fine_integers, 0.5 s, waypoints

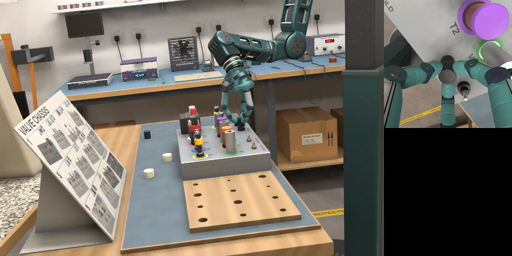R 186 325 100, 0 0 -100, 94 -34 0, 17, tips 0 -17 151, 14 8 152, -15 9 151. Base. Camera -509 1491 452, 59 -77 -26, -81 -58 -10
18617,32512,9987,25729,18016,55,1726,0,-1715,15118,1382,798,15175,-1531,884,15146,0,0,0

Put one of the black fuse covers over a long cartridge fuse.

18611,32516,9823,28285,13521,-16,240,0,-765,14717,178,196,14581,-233,-15,14399,15,0,2
